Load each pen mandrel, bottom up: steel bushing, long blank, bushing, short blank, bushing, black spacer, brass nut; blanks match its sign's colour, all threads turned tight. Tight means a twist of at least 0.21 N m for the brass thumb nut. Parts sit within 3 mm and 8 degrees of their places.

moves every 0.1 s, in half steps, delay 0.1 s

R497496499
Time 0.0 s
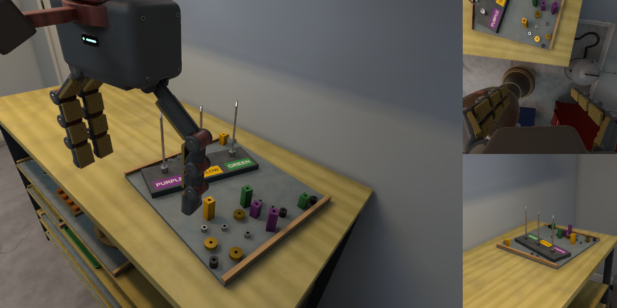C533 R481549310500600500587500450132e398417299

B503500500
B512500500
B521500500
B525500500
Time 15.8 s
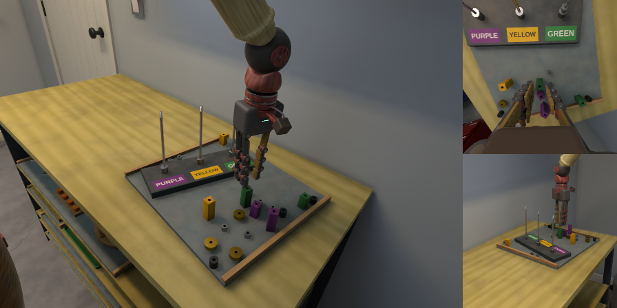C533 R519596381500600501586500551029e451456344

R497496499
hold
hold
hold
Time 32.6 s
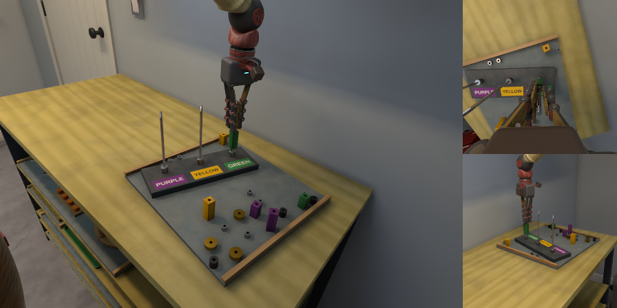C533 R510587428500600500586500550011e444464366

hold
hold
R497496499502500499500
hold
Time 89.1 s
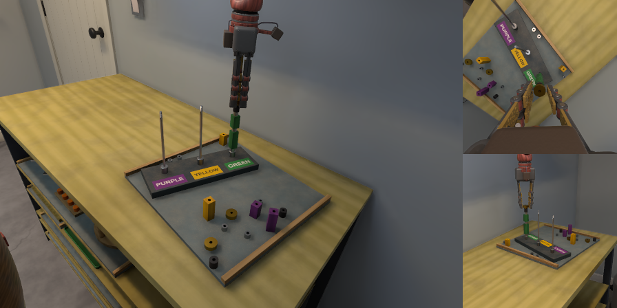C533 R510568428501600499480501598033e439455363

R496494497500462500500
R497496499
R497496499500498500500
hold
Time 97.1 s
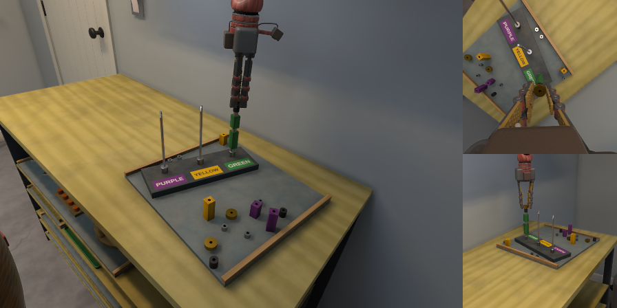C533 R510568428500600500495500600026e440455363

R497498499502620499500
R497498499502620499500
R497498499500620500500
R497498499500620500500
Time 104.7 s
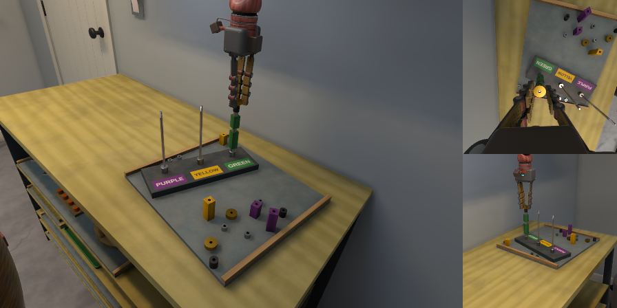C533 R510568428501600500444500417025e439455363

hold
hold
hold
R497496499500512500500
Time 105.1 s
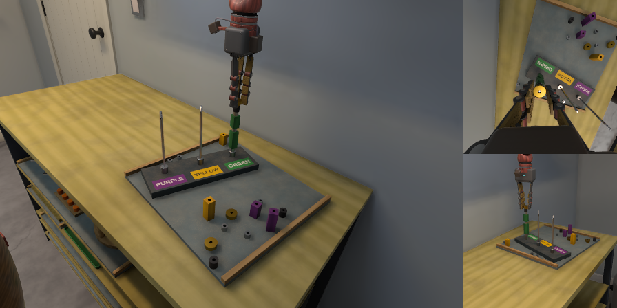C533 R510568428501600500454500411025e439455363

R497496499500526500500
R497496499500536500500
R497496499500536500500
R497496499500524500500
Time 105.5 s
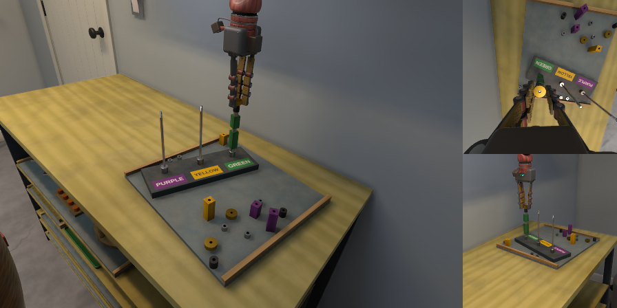C533 R510568428501600500440500420025e439455363

hold
hold
R497496499500502500512
hold
hold
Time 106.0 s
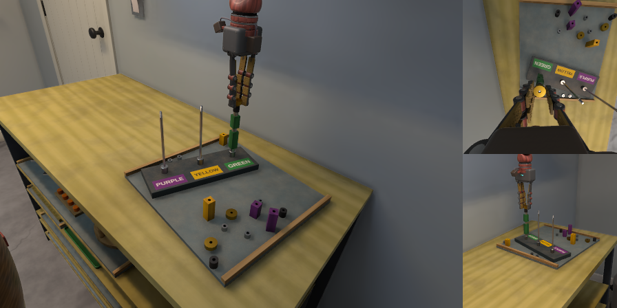C533 R510568428501600499435500424025e439456363

R497496499500496500500
R496496497500458500500
R498494497500416500500
R498492497500390500500
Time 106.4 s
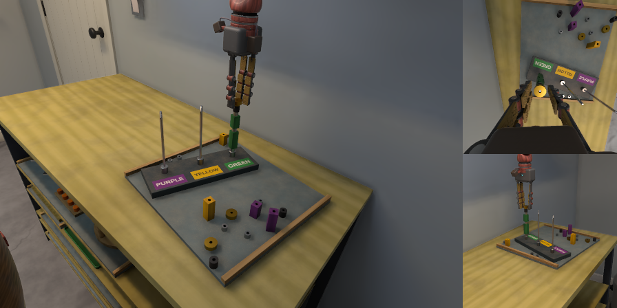C533 R510568428501600499442500418037e439456363

R496490497500386500500
R497490499500386500500
R497492499500392500500
R497494499499430498500
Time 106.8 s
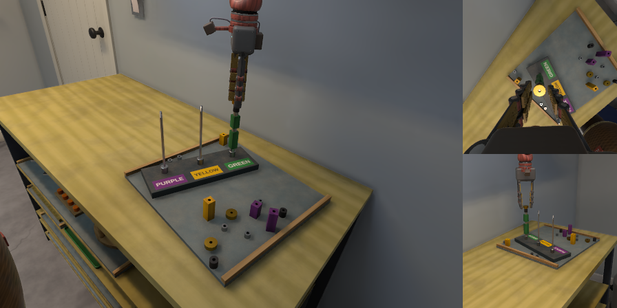C533 R510567428501600500516500401037e439455362

R497496499499470498500
hold
hold
R496482497
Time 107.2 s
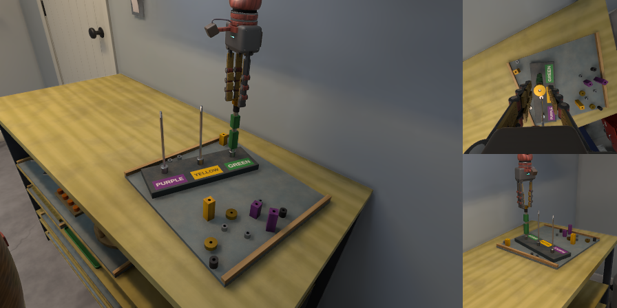C533 R510567428502600500547499412037e439455362

R499468494500500500486
R507466480500498500500
R518484458500492500500
R534504429500480500500
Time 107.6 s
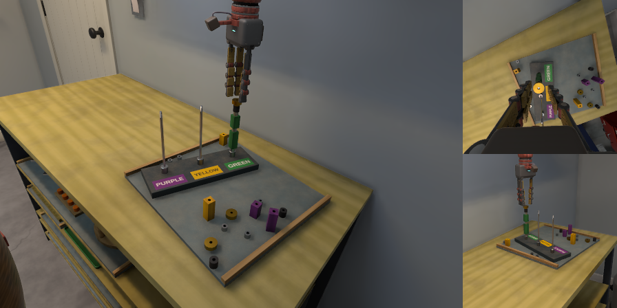C533 R511563427502600500547499412037e438453361

R544522407501468502500
R545540400501458502500
R541554404500450500500
R531568412499446498500
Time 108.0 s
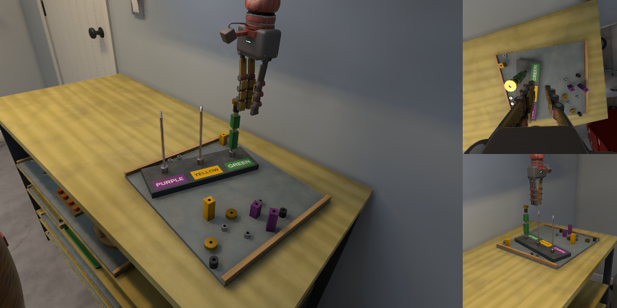C533 R519567411501600501564500423023e443452353

R524578420499444498500
R520584425500448500500
R517588429500452500500
R515584437499460498500
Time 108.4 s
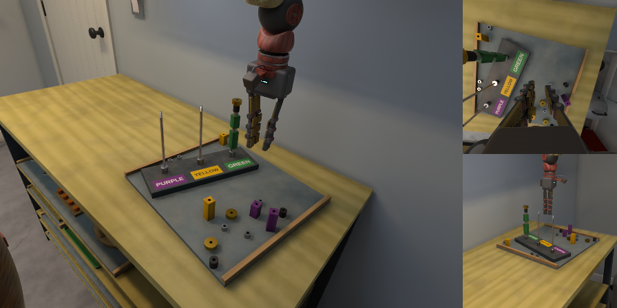C533 R525583394500600501588500452023e450457348

R511580450499468498500
R506572469499482498500
R501562481
R498542492
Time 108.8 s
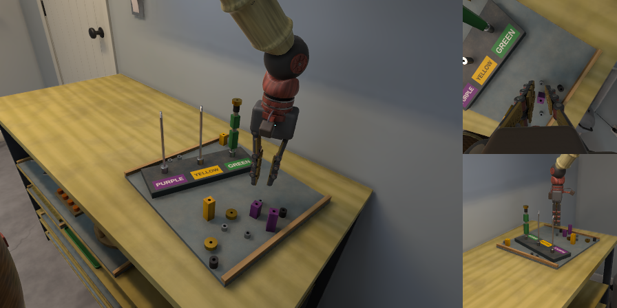C533 R529600384500600500596501473023e456465345

R498524497
R497508499
hold
hold
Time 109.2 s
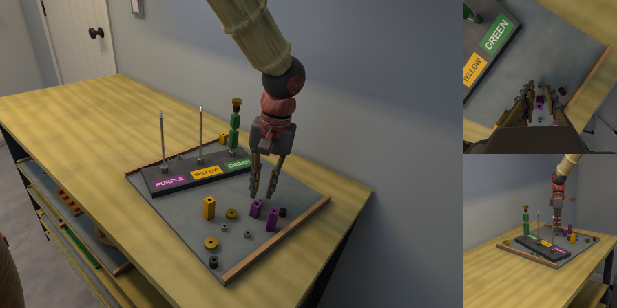C533 R529608383500600500596500473023e458469346

R497496499
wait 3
R498496501
hold
hold
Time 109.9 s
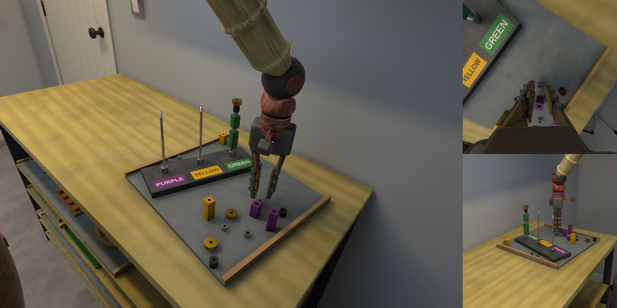C533 R529607383500600500596500473023e458469346

hold
R497506499500498500500
R497518499500496500500
R497526499
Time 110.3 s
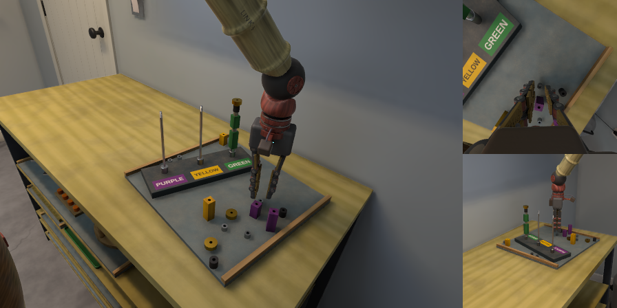C533 R529609383500600500597500474023e458470346

R499524498501498497486
R497518499
R496510497
R497502499500500500500
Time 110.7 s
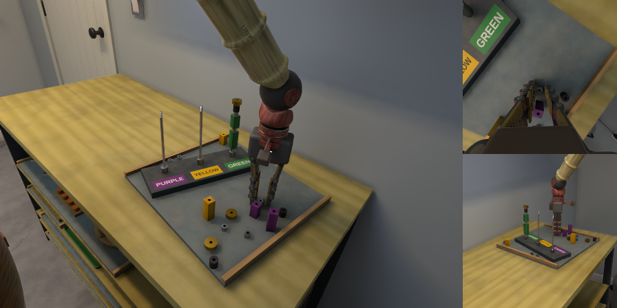C533 R529614383501600500597499475023e460473347

hold
R497496499
hold
hold
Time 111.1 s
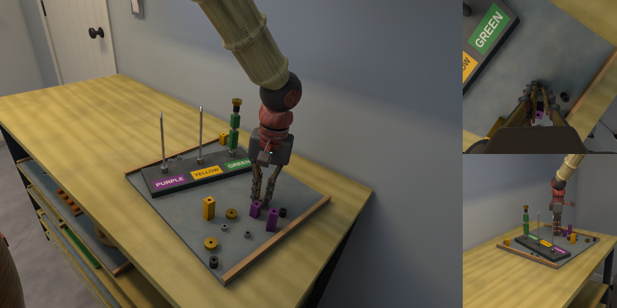C533 R529614383501600500597499475012e460474347

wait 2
R494476501
R490452506
R477420517500498500500
R460406527500492500500
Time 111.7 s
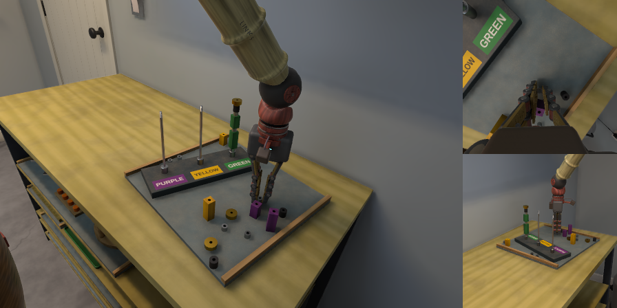C533 R529610383501600500597499475011e459471346

R451400539500480500500
R444404543500468500500
R441408546499460503500
R441408546499454503500
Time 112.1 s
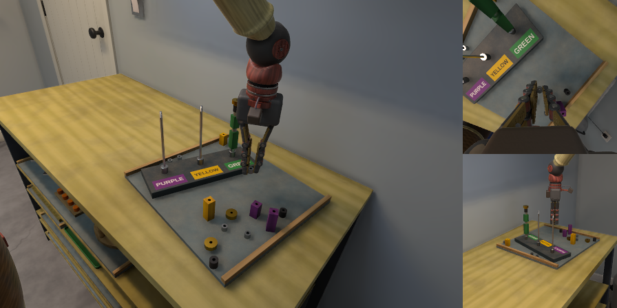C533 R520592390501600501599499487011e448457347

R441408546501450502500
R440408545500448500500
R440412545500450500500
R438422546498456501500
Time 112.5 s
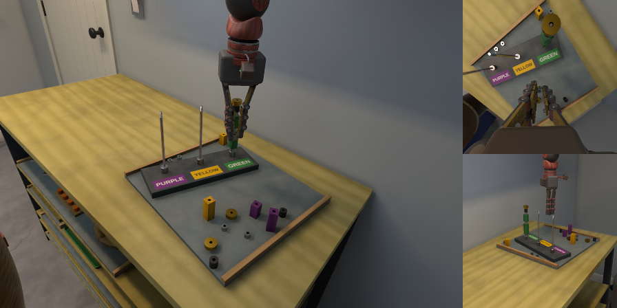C533 R508574399501600501598499521011e437446348

R436442549499464503500
R434464550501470502500
R438484546501482502500
R450496537500490500500
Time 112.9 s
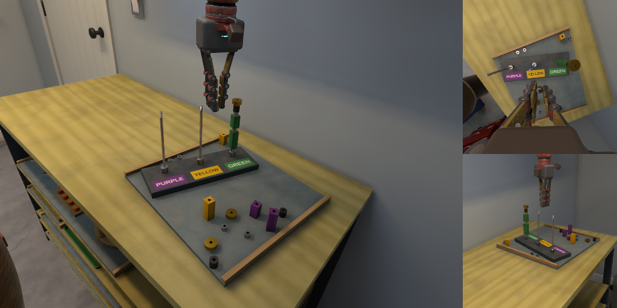C533 R495563409501600500589499546011e428439349

R463500525
R478502514
R490500503
hold
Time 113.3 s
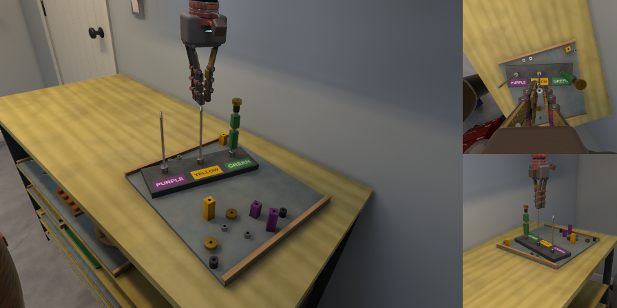C533 R487563415501600500586499550011e424438352

R499496498501500502500
hold
hold
R497500499
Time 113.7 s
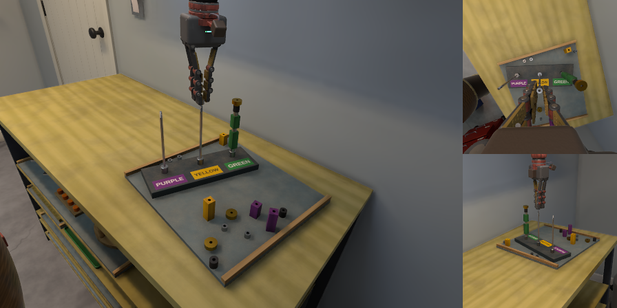C533 R487563415500600500587500550011e424438352

R497502499
R497504499
R497504499
R497506499
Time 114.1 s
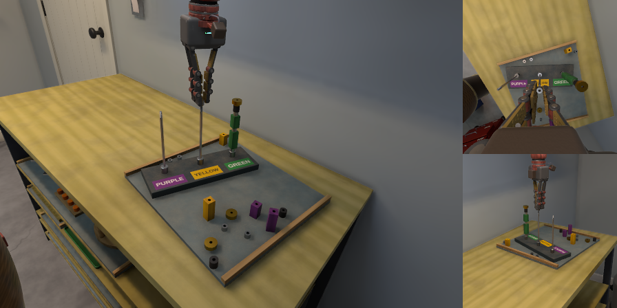C533 R487564416500600500587500550011e424439352

R497508499
R499508498
R499506498
R499506498
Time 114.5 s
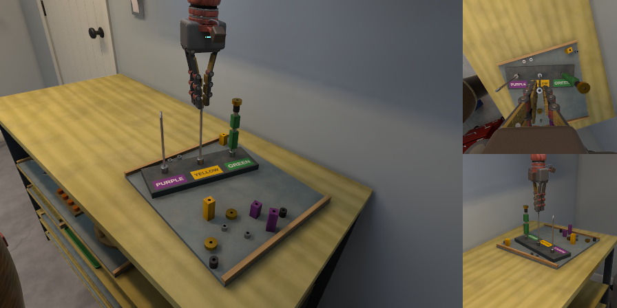C533 R487566416500600500587500550011e425440353

R496508497
R496508497
R497506499
R499504498
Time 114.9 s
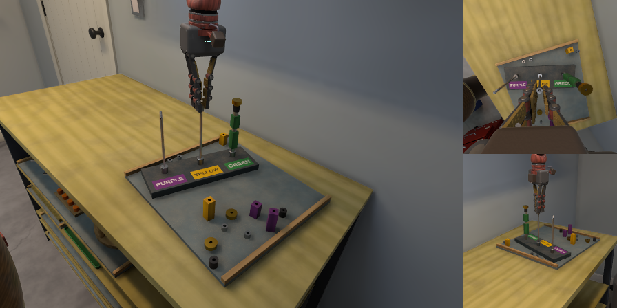C533 R487568416500600500587500550011e425441353

hold
hold
R499502498
R500502500
R502502499
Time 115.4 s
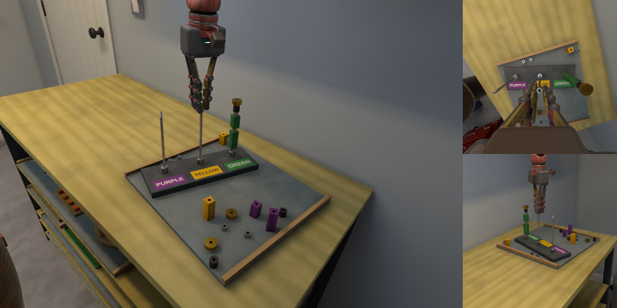C533 R487568416500600500587500550011e426441353

hold
R502502499
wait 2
R499502498
R496502497
hold
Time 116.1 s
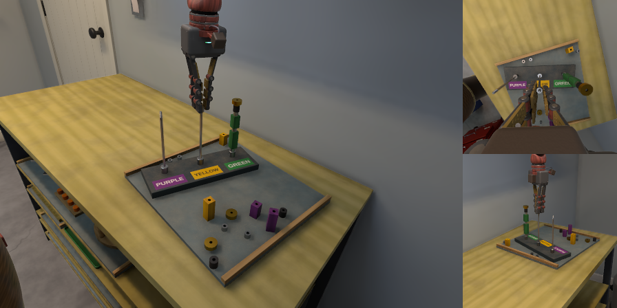C533 R487568416500600500587500550011e426441354

R494502497
hold
R491502496
hold
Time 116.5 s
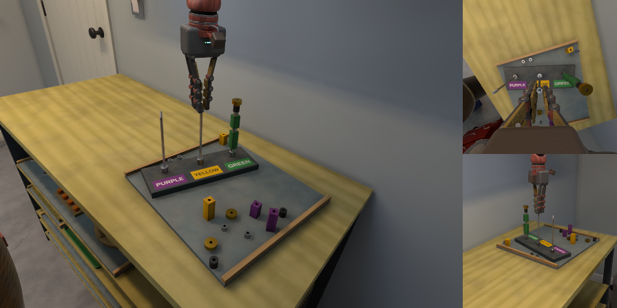C533 R487568416500600500587500550011e425441353

hold
R494502497
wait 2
R495502498
R496502500
R497502502
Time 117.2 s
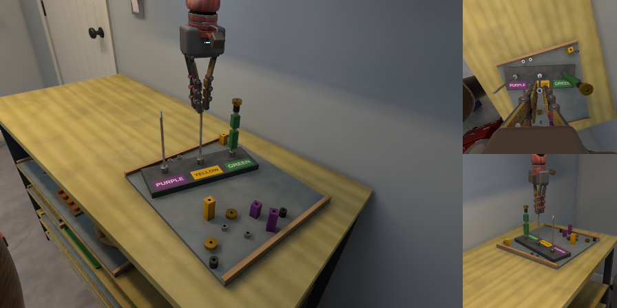C533 R487568416501600501587499550011e425440353

hold
R497502504
hold
R497502504
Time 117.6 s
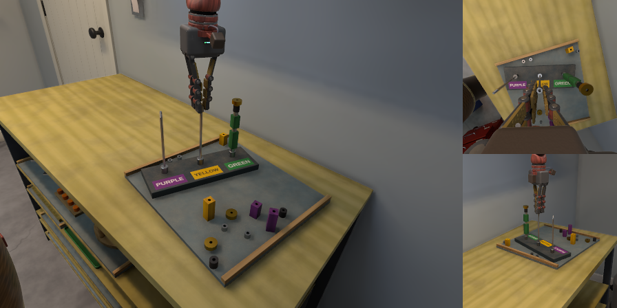C533 R487568416500600500587500550011e426441354

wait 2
R498502501
R497502499
R498502497
R497502495
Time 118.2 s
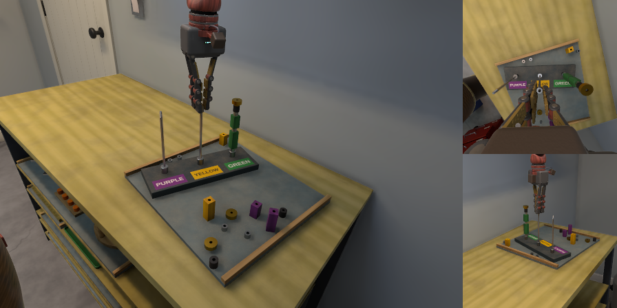C533 R487568416500600500587500550011e426441354

R496502493
hold
hold
R495502496
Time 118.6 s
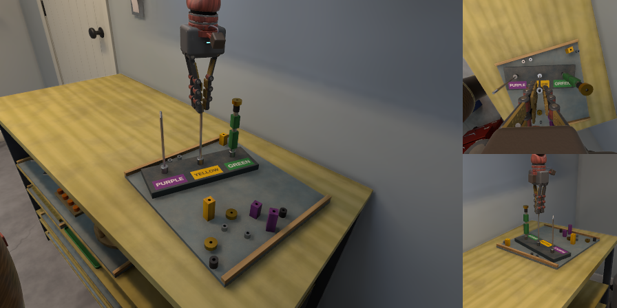C533 R487568416500600500586500550011e425441353

R495502498
hold
R494502501
R492502502
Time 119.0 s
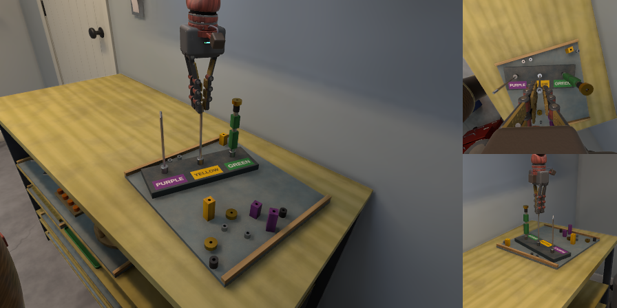C533 R487568415500600501587499550011e425441353

hold
hold
R496502500
R497502499
R499502498
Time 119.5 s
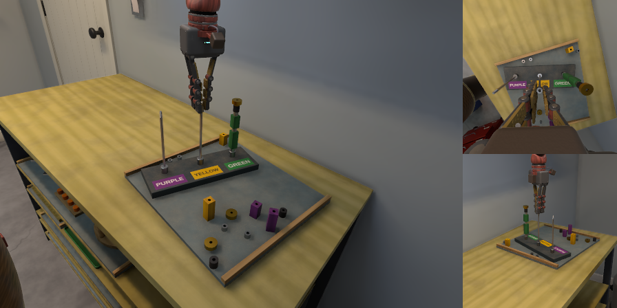C533 R487568416500600500587500550011e425441354

R501502497
hold
R502502495
hold
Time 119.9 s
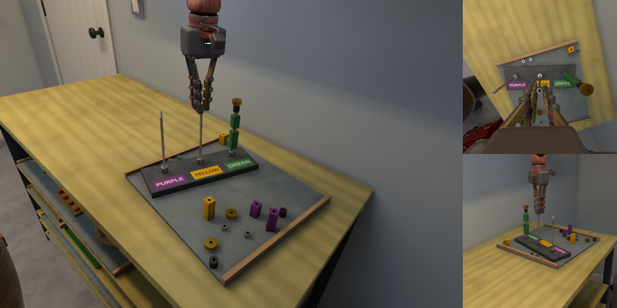C533 R487569416500600500586500550011e426441354

R500494496
hold
hold
hold
R499512498
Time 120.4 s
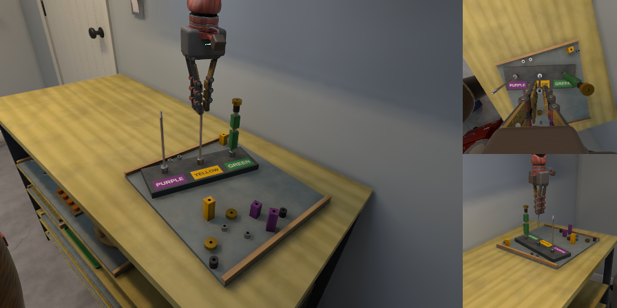C533 R487569415500600500586500550011e426441353

R496532500
R496558500496500497500
R497572502489500492500
R495582503480500488500
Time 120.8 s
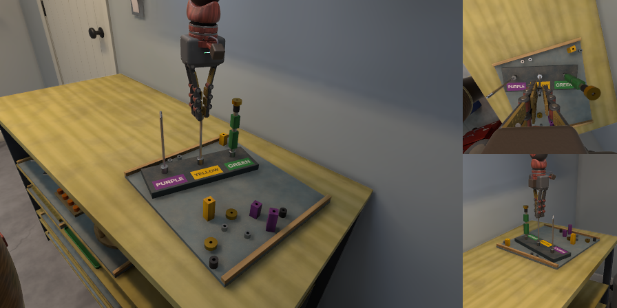C533 R487575415500600500587500550011e427444356

R493584504472500483500
R493582504472500483500
R494576501479500487500
R496562500489500492500
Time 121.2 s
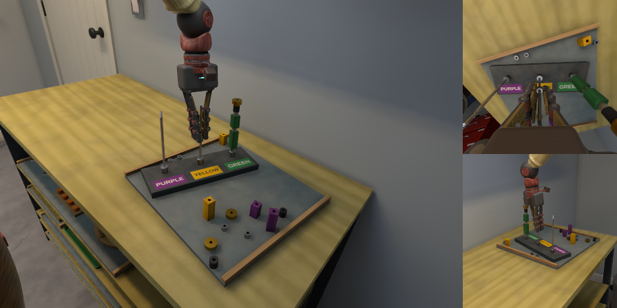C533 R487593416510598483587500550012e429456367

R496548497
R496530497
R496518497501500502511
hold
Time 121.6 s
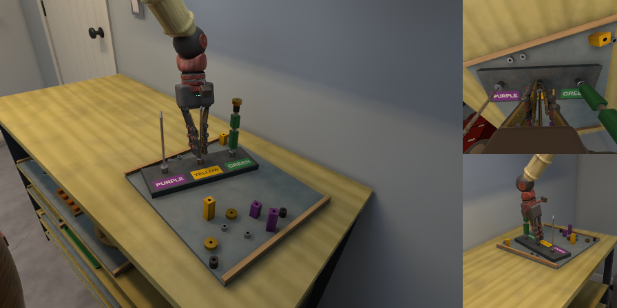C533 R487604417513597478586499550012e431463373

hold
hold
hold
hold
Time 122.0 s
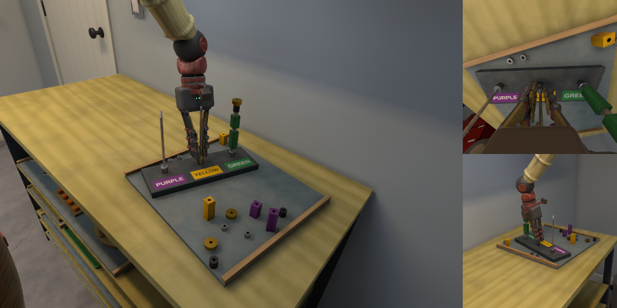C533 R486605417513597478586500550019e431464373

hold
hold
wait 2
R501498497
hold
